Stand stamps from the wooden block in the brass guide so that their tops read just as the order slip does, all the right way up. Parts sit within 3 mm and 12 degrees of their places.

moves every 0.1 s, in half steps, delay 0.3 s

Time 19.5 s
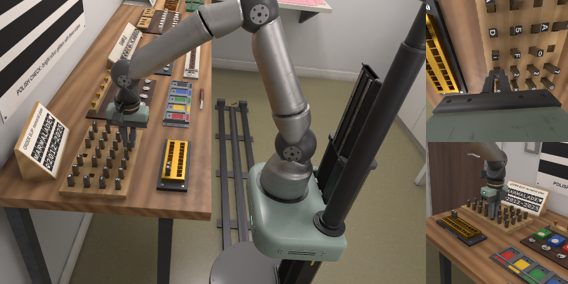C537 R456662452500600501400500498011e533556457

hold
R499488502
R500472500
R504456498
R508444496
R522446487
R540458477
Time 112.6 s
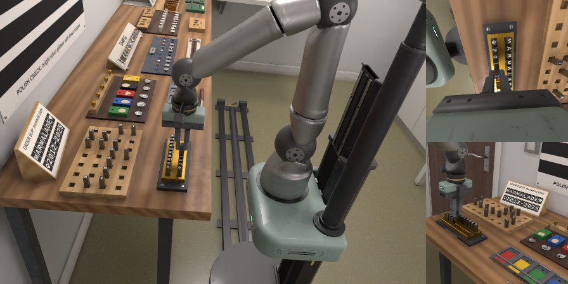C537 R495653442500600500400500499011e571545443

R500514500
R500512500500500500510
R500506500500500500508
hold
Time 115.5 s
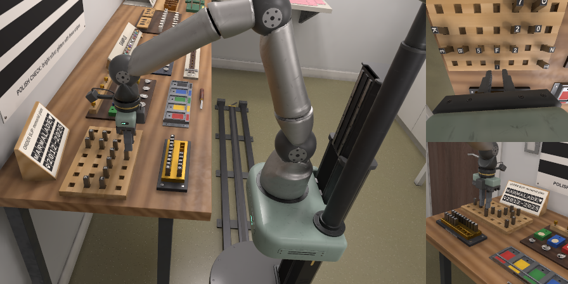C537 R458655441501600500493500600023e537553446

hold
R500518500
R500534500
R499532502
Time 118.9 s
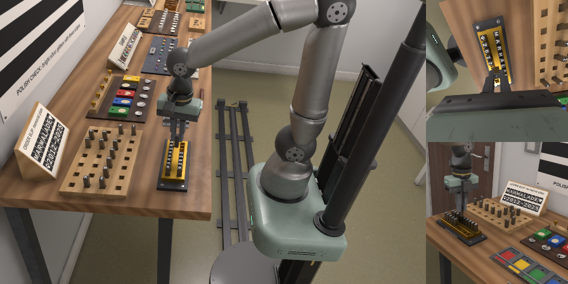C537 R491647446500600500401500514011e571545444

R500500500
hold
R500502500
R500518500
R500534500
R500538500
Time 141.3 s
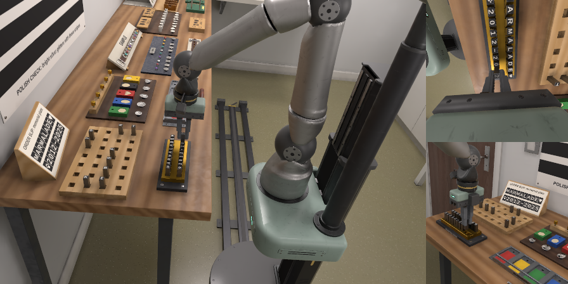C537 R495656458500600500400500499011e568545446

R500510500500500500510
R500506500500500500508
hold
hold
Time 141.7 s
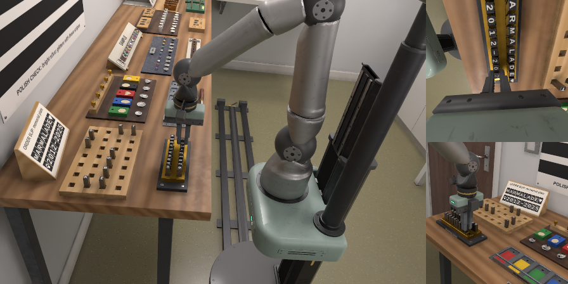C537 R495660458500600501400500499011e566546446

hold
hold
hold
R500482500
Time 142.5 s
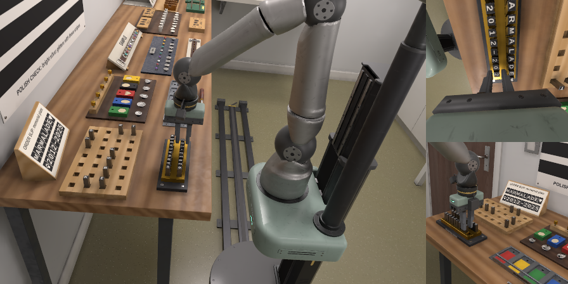C537 R495659458500600501400500499019e566546446

R446494472
R426500462
R415502454
R410502450
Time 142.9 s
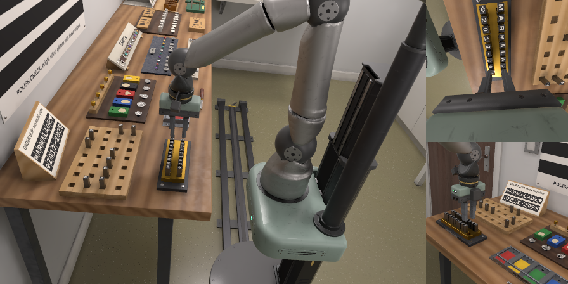C537 R491652456500600501400500499023e567546446

R408500449
R408500449
R411502451
R418506456
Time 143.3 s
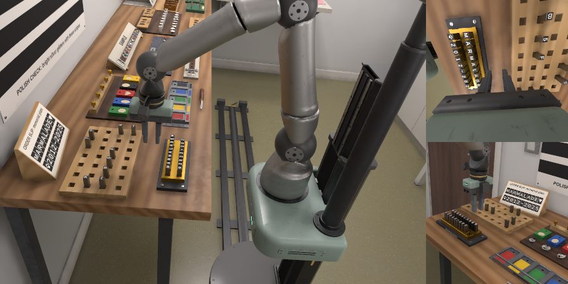C537 R470652445500600501400500499023e551548448

R430512463
R452514474
R472514484
R488508493
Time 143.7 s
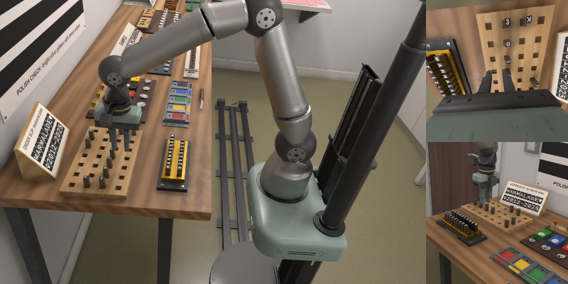C537 R451653435500600501400500499023e534555448

hold
R502500501
R502500501498498499500
R500500500
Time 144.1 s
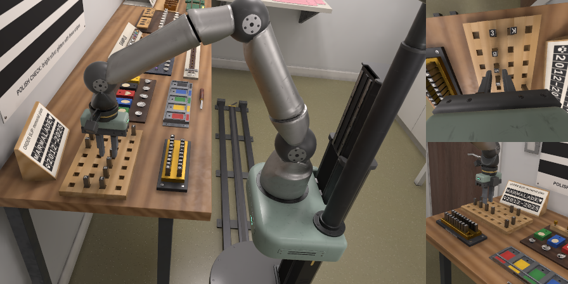C537 R446656432500600501400500499023e526559447

R500500500500500500500
hold
R500504500
R500518500
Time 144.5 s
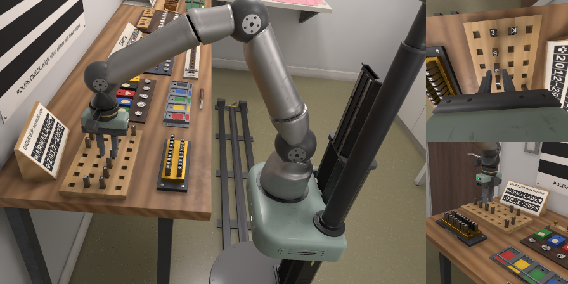C537 R446655432500600500400500498023e526559447

R500532500
R500530500
R500520500
R500510500
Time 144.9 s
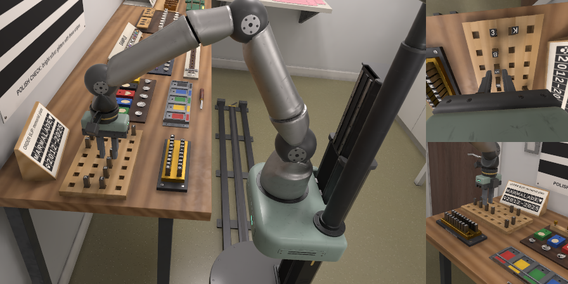C537 R446658432500600500400500498023e526559447

hold
hold
R500498500500500500477
hold
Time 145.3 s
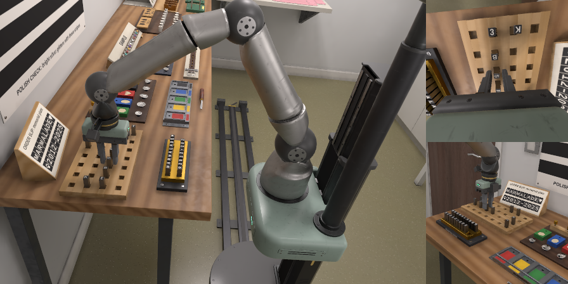C537 R446662432500600500400500498023e524560447

R500500500
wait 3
R500488500
R500472500
R504454501
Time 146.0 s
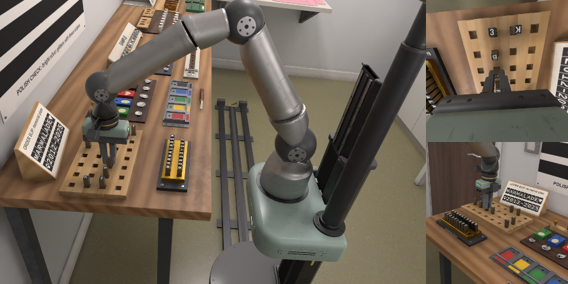C537 R446662432500600500400500498011e524560447

R509444504
R524448515
R541460525
R560476537
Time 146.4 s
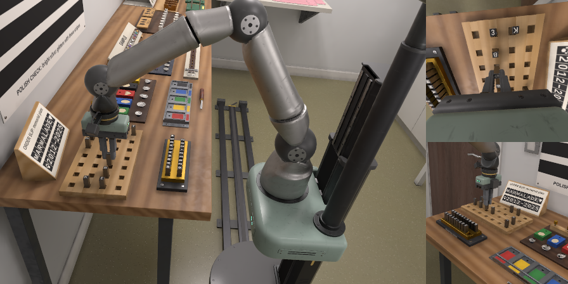C537 R446656432500600500400500498011e527559447

R571492545
R576498549500502500500
R577500547
R577500547
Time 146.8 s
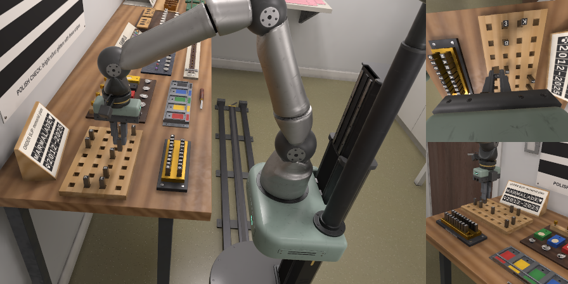C537 R453648436500600500400500498011e538553448

R577500547
R579500549
R577500547
R568502543
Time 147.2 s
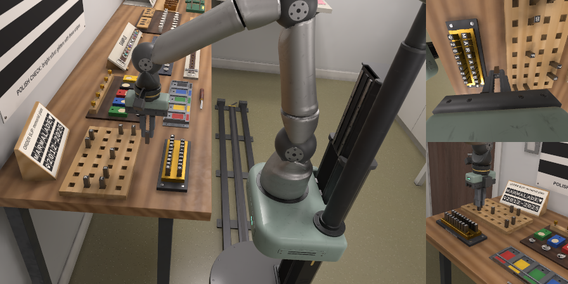C537 R470647447499600500400499499011e553548448

R555504536
R539506524
R524506515
R510504507
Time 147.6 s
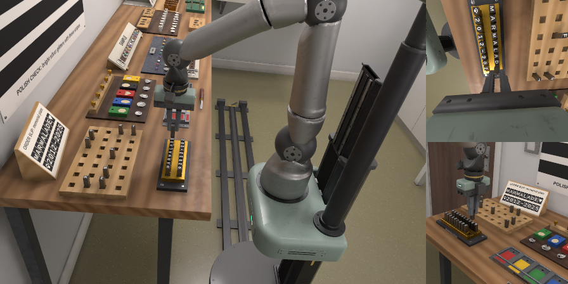C537 R487647457499600500400499499011e568546446

hold
R500500500
hold
R500502500
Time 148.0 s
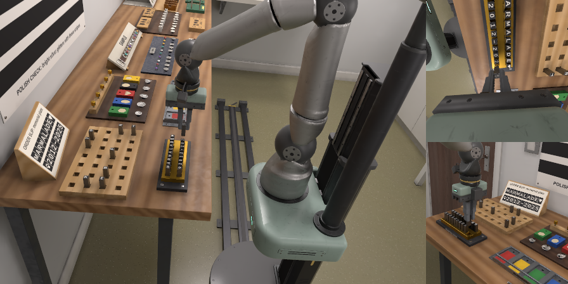C537 R495649462500600500400500499011e572545445

R500516500
R500532500
R500538500
R500536500
R500528500
R500522500
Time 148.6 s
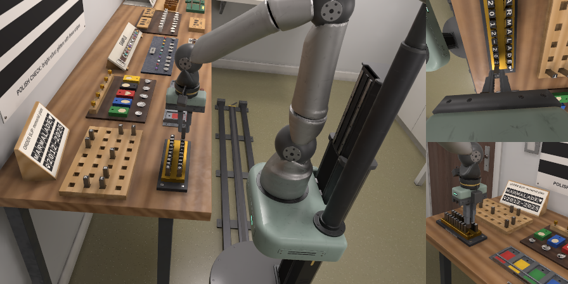C537 R495652462500600500400500499011e570545445

R500516500
R500512500500500500510
R500506500500500500508
hold
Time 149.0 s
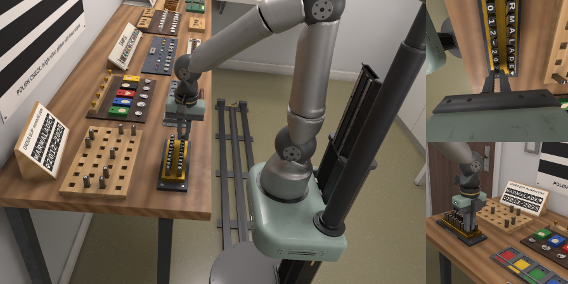C537 R495659462500600500400500499011e565546447

hold
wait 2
R500480500
R500460500
R500442500
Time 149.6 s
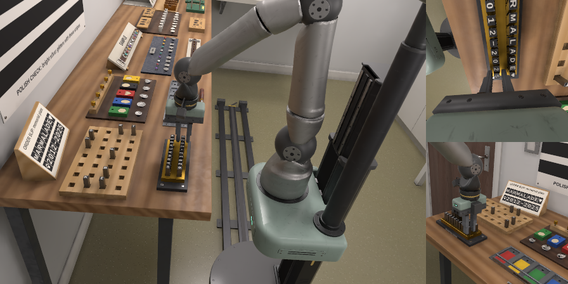C537 R495661462500600500400500499019e564546447

R500428500500500500540
R500414500500500500540
R501408498500500500540
R500418500500500500540
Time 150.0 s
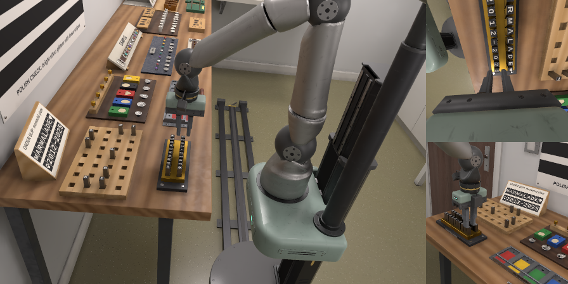C537 R495655462500600500400500499019e569545446

R500432500498500499536
R500454500
R500472500
R500486500
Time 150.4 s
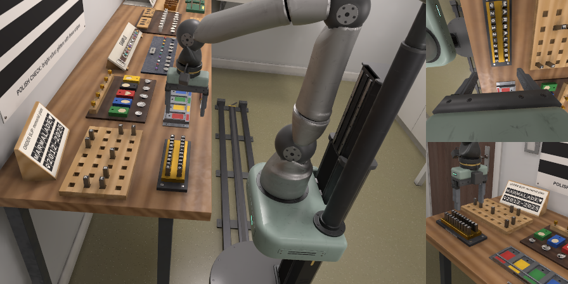C537 R495634462499600500400499499099e579545442

hold
hold
hold
hold
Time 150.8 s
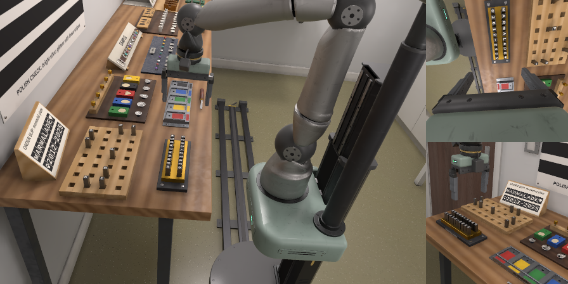C537 R495626462500600500400500499109e580545442

hold
hold
hold
hold
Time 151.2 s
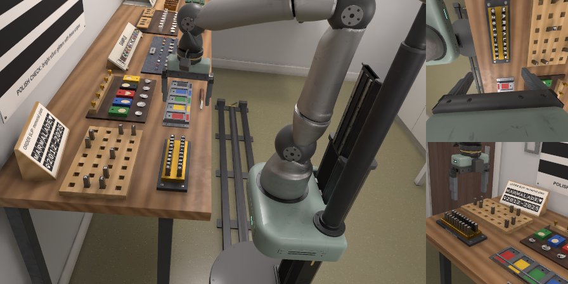C537 R495626462500600500400500499109e580545442

hold
hold
hold
hold
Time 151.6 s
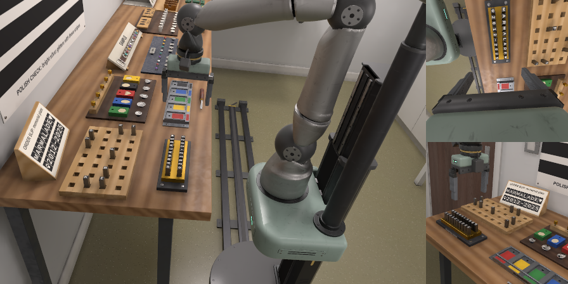C537 R495626462500600500400500499109e580545442

done
